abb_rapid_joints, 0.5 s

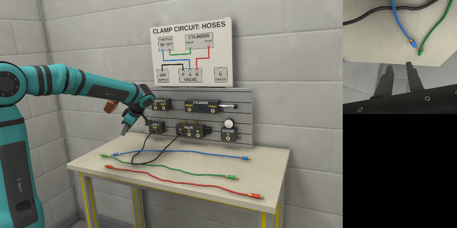R joints -5 -3 112 38 79 -127, 582 183 119, -13 59 -79, -86 -47 -20, 26. Camera -77 -859 500, 66 71 -25, 72 -69 -7
MoveAbsJ [-5.3,-2.6,111.8,37.9,79.2,-127.2], vmax, fine, tool0;
g_MoveTo 26.3;

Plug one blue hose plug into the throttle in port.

MoveAbsJ [-10.3,2.7,109.7,30.2,91.5,-134.1], vmax, fine, tool0;
